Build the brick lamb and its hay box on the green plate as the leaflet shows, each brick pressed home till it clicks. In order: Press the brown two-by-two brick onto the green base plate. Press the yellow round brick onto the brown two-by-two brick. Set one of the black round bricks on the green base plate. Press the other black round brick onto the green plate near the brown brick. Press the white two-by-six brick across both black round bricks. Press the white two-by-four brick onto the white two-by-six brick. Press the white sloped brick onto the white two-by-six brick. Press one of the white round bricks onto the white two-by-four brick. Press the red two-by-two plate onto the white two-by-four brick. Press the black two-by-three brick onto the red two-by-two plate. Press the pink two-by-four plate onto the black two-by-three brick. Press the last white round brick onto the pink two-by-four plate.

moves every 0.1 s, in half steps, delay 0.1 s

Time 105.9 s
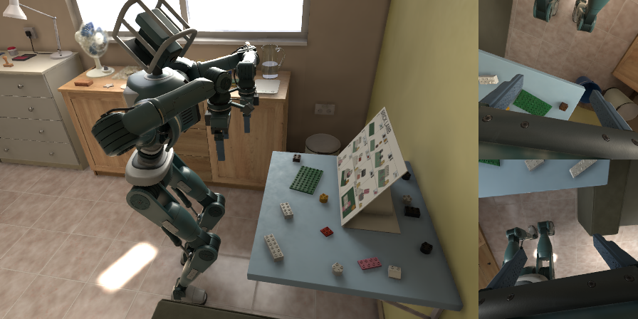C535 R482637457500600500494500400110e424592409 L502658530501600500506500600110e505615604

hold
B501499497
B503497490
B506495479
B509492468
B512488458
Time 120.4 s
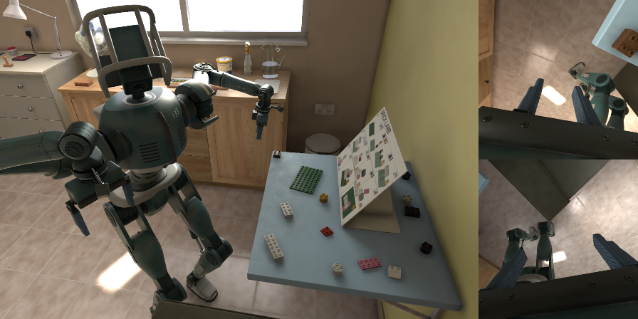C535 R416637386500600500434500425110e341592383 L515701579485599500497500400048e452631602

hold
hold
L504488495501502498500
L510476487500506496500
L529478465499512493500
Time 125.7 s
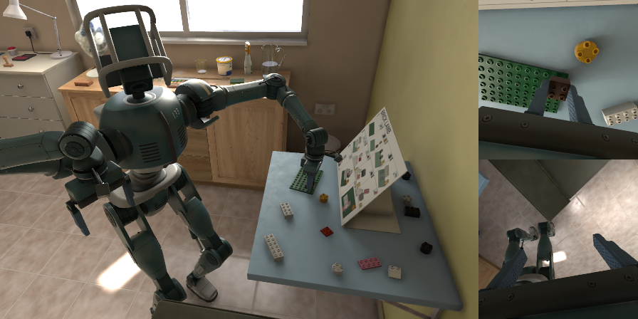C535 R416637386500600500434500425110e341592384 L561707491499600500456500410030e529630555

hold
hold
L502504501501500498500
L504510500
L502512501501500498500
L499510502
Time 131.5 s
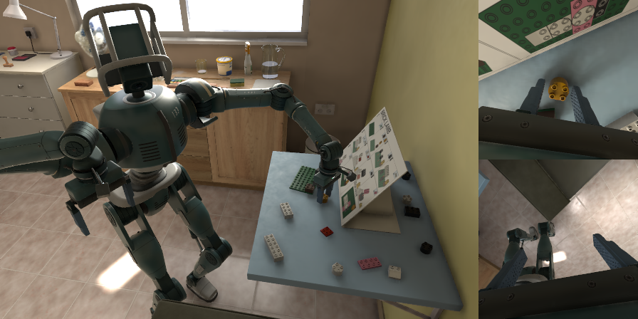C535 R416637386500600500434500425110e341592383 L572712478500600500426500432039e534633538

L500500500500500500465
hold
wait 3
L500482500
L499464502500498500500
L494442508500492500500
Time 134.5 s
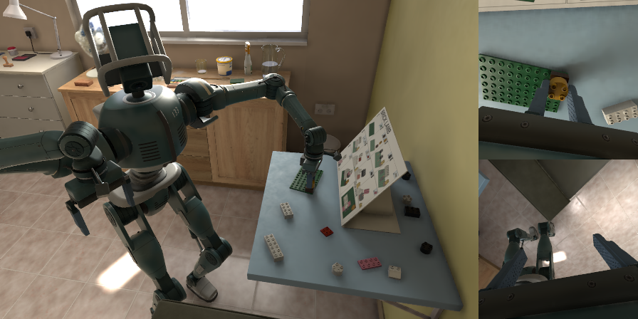C535 R416637386501600500434500425110e341592383 L561705491501600500455501411029e528630557

L500526500
hold
hold
L500514500
L500506500e502494501
L500504500
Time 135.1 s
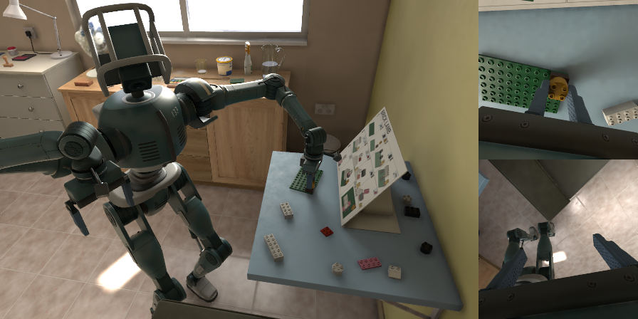C535 R416637386501600500434500425110e341592383 L561706491501600500455500411029e528630556

hold
hold
hold
L500504500500500500519
hold
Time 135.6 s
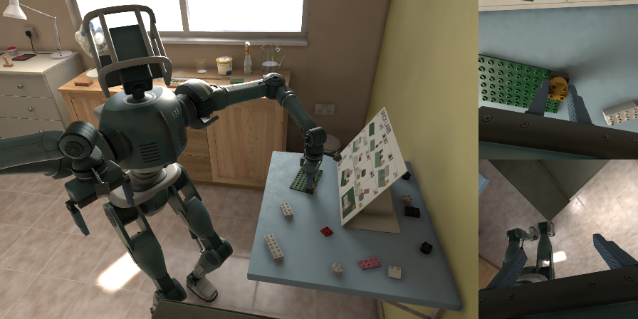C535 R416637386500600500434500425110e341592384 L561706491501600500455500411029e529630556

hold
hold
L500498500
L500488500
L500472500
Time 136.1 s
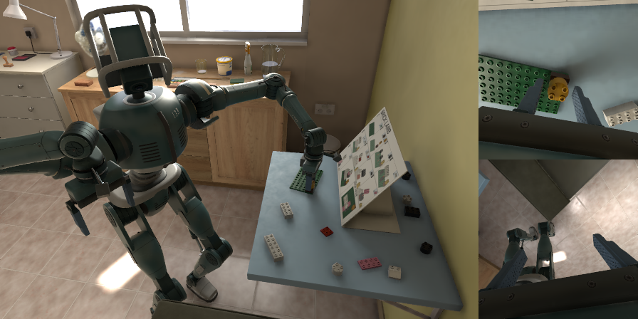C535 R416637386500600500434500425110e341592384 L561706491501600500455500411048e529630556

L497456507
L495448515
L495460522
L493482521
L496496514
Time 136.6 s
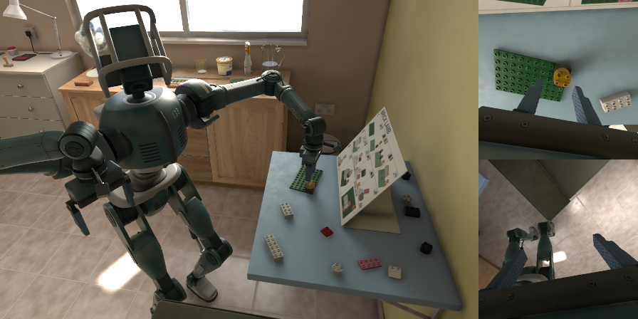C535 R416637386500600500434500425110e341592384 L560696494501600500455500411048e526628561

hold
L500500500
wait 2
B501502495
B502504487
B504507477
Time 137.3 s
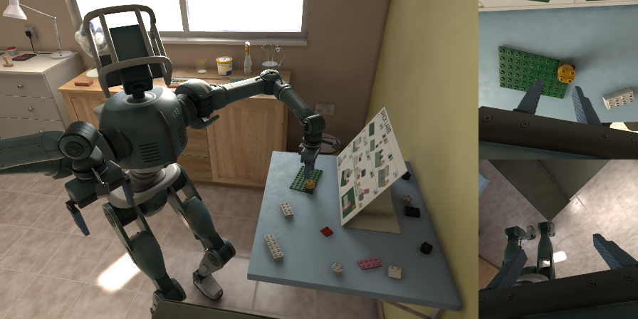C535 R416637386501600500433500425110e341592384 L560696495501600500455500411048e526628562

B506510467
B508514457
B509516449
B510518443
B512520435
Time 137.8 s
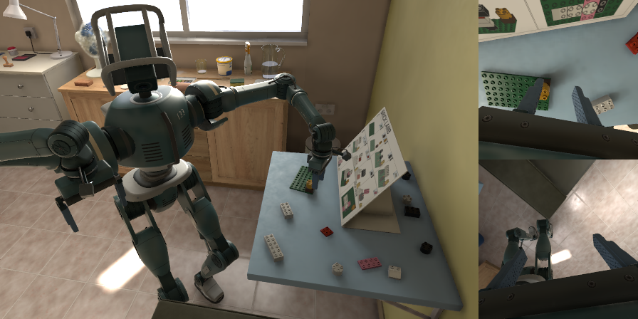C535 R409637388500600500424500435110e334592396 L565696478501600500444500417048e541628548

B513522430
B514524424
B515525421
B516525419
B516525416
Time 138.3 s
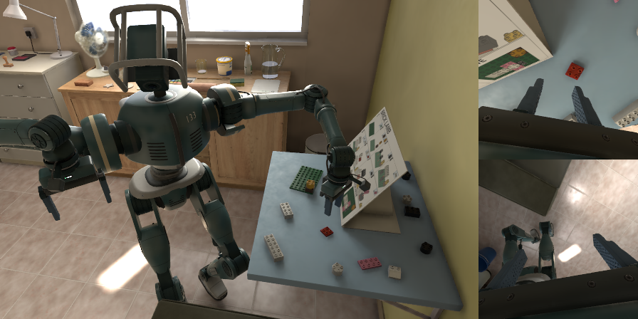C535 R396637395500600500410500456110e326592422 L570696442501600500424500435048e565628516

B516525415
B516526416
B515525419
B515524422
B514522426
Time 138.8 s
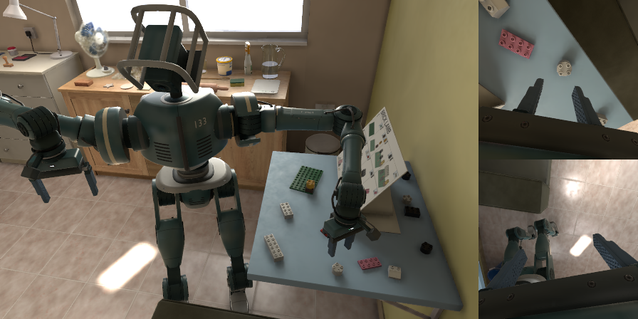C535 R383637407500600499401500486110e324592454 L564696399501600500408500461048e581628471

B513521432
B511519438
B510517446
B508515453
B507512461
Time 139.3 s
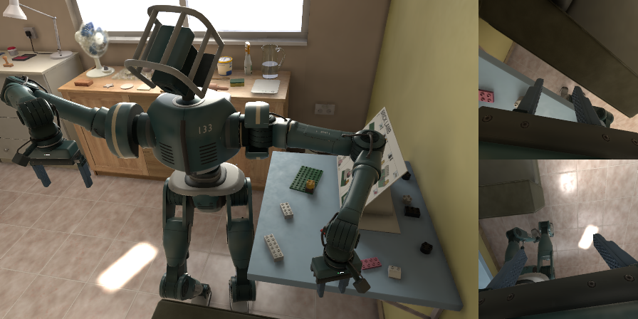C535 R376637419500600499400500510110e330592478 L549696368500600500401500484048e583628434

B505509471
B503506481
B501503491
hold
hold
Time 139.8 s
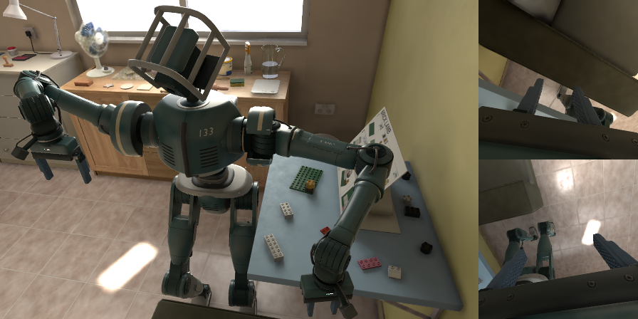C535 R374637424500600499402500519110e334592488 L542696357500600499400500493048e582628419

hold
hold
R500498500 L500498500
R500490500e500490500 L500490500e500490500
R500476500e500476500 L500476500e500476500
R500462500e500462500 L500462500e500462500
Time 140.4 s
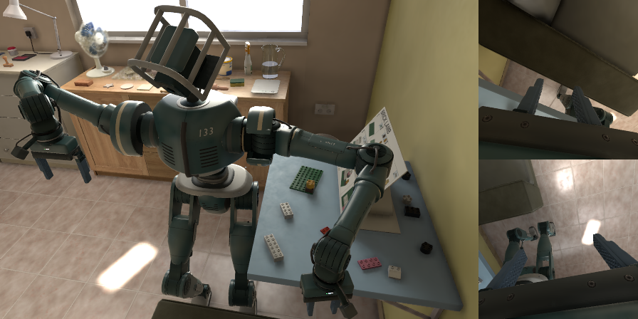C535 R374636424500600500402500519110e334592488 L542695357500600499400500493048e582627420

R500450500e501454502 L500450500e500456500
R500448500e503452500 L500448500e500454500
R500452500e503456500 L500452500e500456500
R500460500e500460500 L500460500e500462500
R500462500e499460498 L500462500e500462500
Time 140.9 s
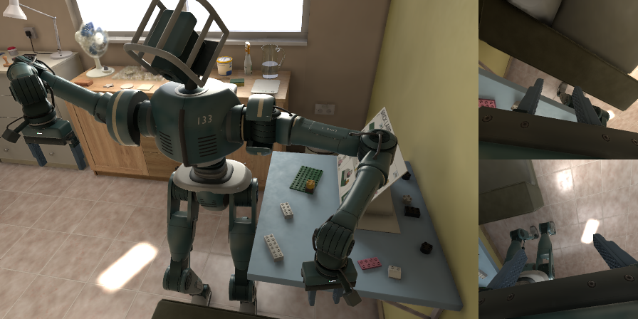C535 R374624424500600499402500519110e335580488 L542683357500600499400500493048e582616420

R500458500e499458498 L501458502e500456500
R500458500e500458500 L500458500e500456500
R500460500e500460500 L500460500e500460500
R500460500e500460500 L500460500e500460500
R500460500e500460500 L500460500e500458500
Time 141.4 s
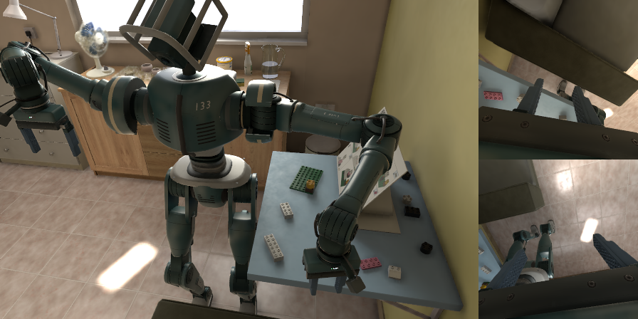C535 R374613424500600499402500519110e335569488 L542672357500600499400500493048e582605420

R501466502e498462501 L500466500e499460498
R500478500e497470500 L500476500e499466498
R500492500
hold
hold
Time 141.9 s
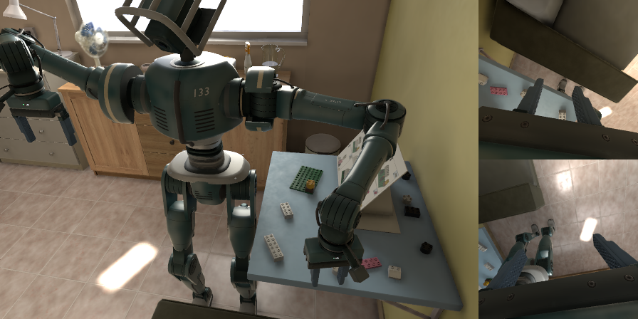C535 R374606424500600500402500519110e334561488 L542665357500600499400500493048e582596420

hold
hold
L504486502500506500500
L512472506503512500500
L536466523504522499500
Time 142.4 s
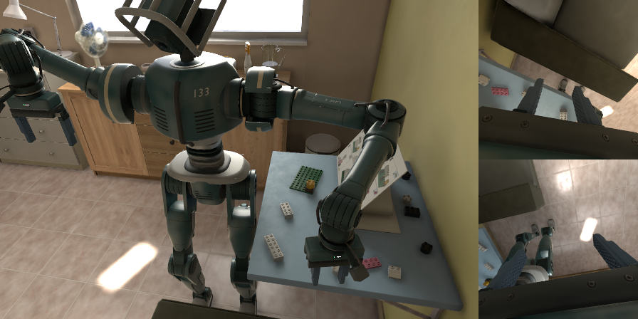C535 R374606424500600500402500519110e334562488 L542663357500600499400500496048e582597420

L562470539506532501500
L582484552506536501500
L594500558506534498500
L598512560506532498500
L596518559506532498500
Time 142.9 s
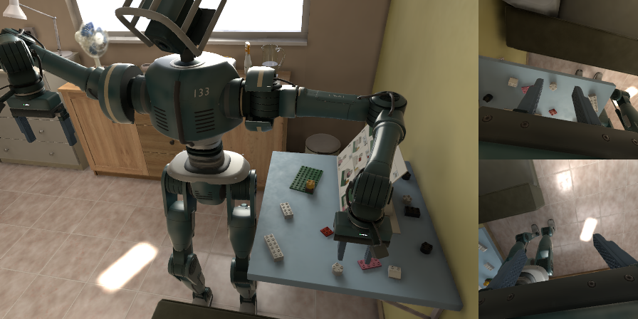C535 R374606424500600500402500519110e334561488 L561659369502600504403501524048e588598434

L598520560506534498500
L596518559506534498500
L598520560506534498500
L598520558505534497500
L596520559505534497500e501506556
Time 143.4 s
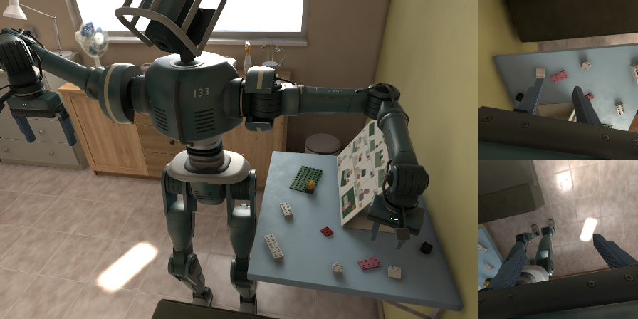C535 R374606424500600500402500519110e334561488 L587664385505600509414500552048e592600453

L598518558505534497500e498512553
L598518558505534497500e497510551
L595520557504534495500e497500544
L596522559504532495500e497498537
L595524557502532496500e496500532
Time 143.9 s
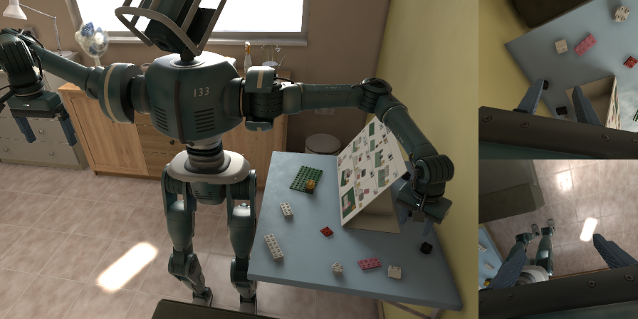C535 R374606424500600500402500519110e334561488 L613670400511599510434500575048e592602467

L593534554502532496500e496504525
L588548550504532495500
L575568542504530495500
L560584536502526496500
L541594522499522496500e503512476
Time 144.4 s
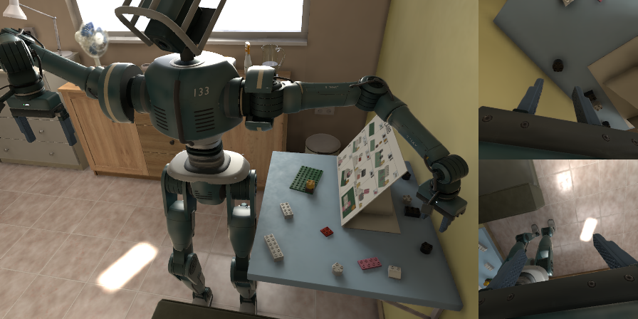C535 R374606424500600499402500519110e334561488 L635683413517598509457499590048e591602471

L524592513499518496500e502516469
L511570505500512497500e502516469
L504544502
L500522500500502500500
hold
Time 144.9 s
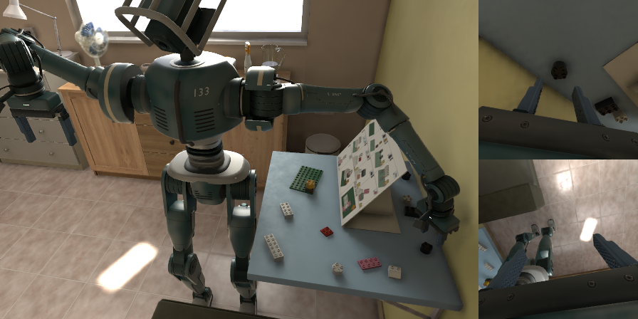C535 R374606424500600500402500519110e334561488 L640701416521598507467500595048e592605464

hold
hold
L498502501500494500500
L498504501500488497500
L499506498502478496500
L499510498503468493500e504486458
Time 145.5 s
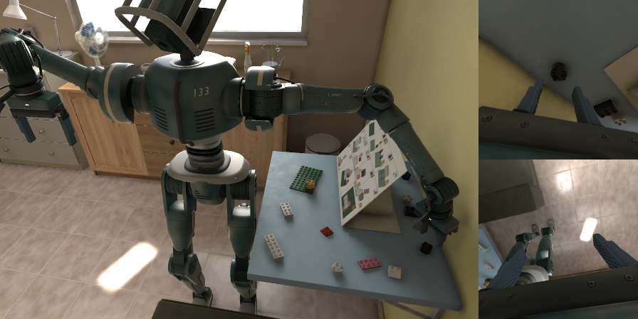C535 R374606424500600499402500519110e334561488 L640701416521597508464500593048e592605463

L498514497504462492500e501478443
L496520498505464494500e498484435
L497530500504470495500e496492429
L498540501503478498500
L498538501
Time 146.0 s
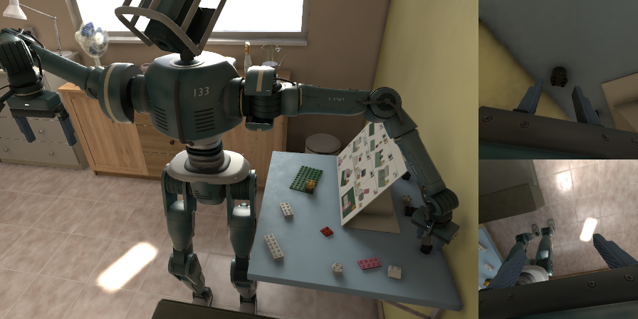C535 R374606424500600499402500519110e334561488 L639706416523596518438500579048e592602448

L502526499
L501514502
L500506500500500500500
hold
L499500498500500500460
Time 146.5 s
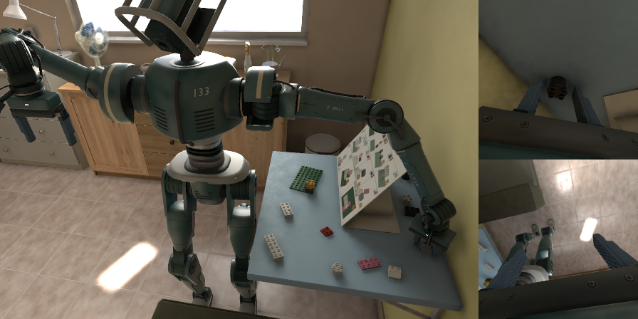C535 R374606424500600499402500519110e334561488 L639712416522596519435500576048e590603438

L500500500500500500460
L500500500500500500460
L500500500500500500467
hold
hold
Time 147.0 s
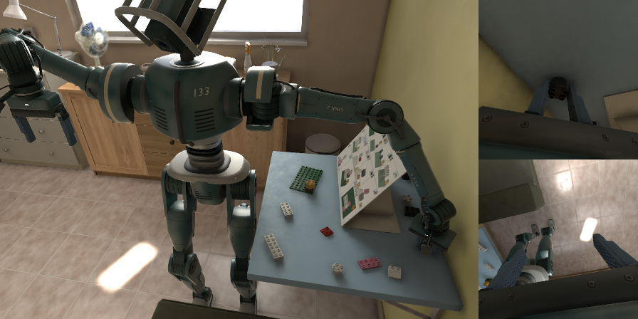C535 R374606424500600500402500519110e334561488 L639712416522596519435500576030e589603438

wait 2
L498490501500498500500
L492482503500494500500
L463480510500484500500
Re500500500 L430480516500474500500e513482562
L410480518500468497500e512474558
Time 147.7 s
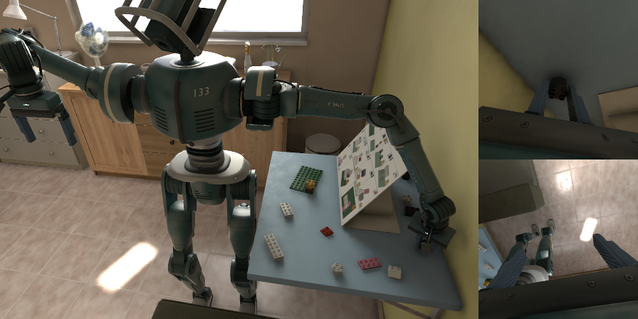C535 R374606424500600500402500519110e334561488 L636710417521596521430499572030e591602444

L403480523502468499500e506476550
Re501498502 L398484519500466500500e502482540
L401488519500464500500e501486532
L409492521501462502500
L415494519501462502500
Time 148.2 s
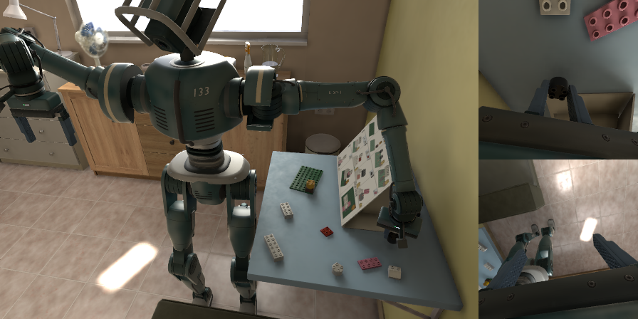C535 R374606424500600500402500519110e335561488 L611705422515596526412501548030e593597457

L411494517501462502500
L407494515500464500500
L401492512500466500500e500500507
L397490510500470500500e500502503
L396488506501476502500e500506493
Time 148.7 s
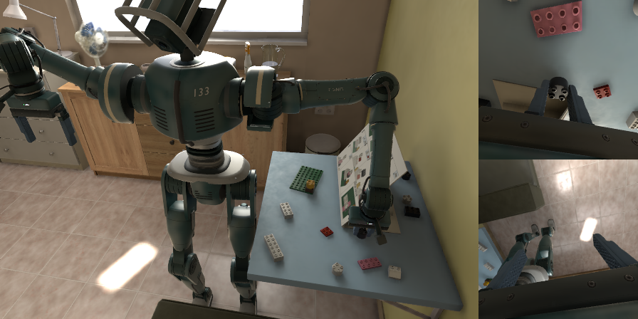C535 R374606424500600500402500519110e335561488 L587704426505596529402500518030e592595460

L402490504501480502500e501506487
L425494502500484500500e501508487
L454500501500488500500
L480502502
hold
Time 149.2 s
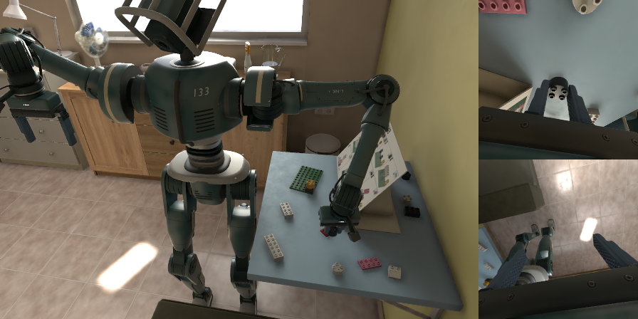C535 R374606424500600500402500519110e335561488 L565702427500596529400500501030e593597458

hold
hold
B498500500
B491500500
L500500500 B481500500
B471500500
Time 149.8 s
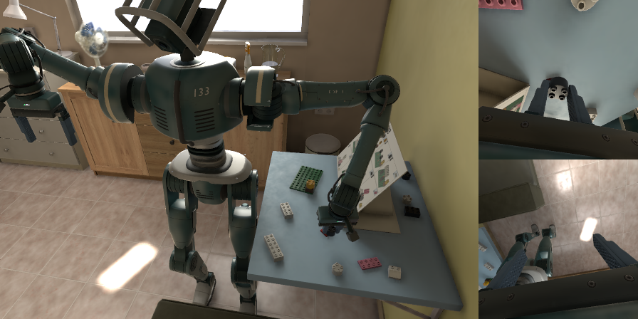C535 R375606425500600500402500519110e335561489 L565702428500595530400500500030e593597459

B462500500
B454500499
B447500499
B440500499
B435501500
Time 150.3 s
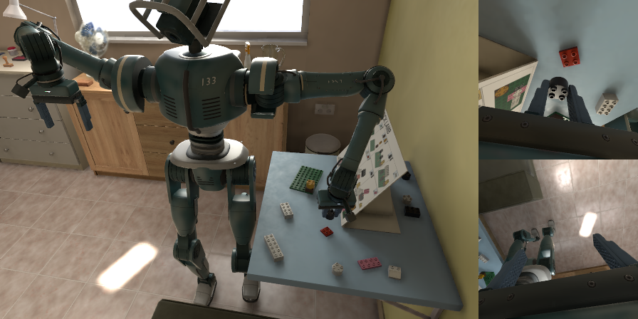C535 R378606446500600500402500519110e339561510 L569702448500596530400500500030e597597479

B431501499
B430500499
B428500499
B429500500
B432500500
